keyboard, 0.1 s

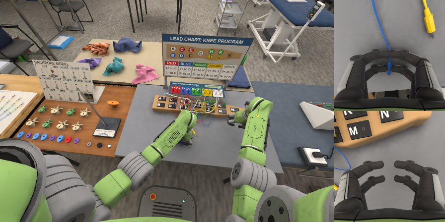R 417 701 401, 8 97 25, 96 0 -29, 19, tips 19 -18 130, 18 17 131, -18 18 131, -18 -18 131. L 93 786 325, 0 100 0, 96 0 -27, 0, tips 19 5 129, 18 -4 129, -18 -10 129, -18 10 129. Base. Camera 1545, 0 82 58, 100 0 0

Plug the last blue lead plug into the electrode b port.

L> r12 w1
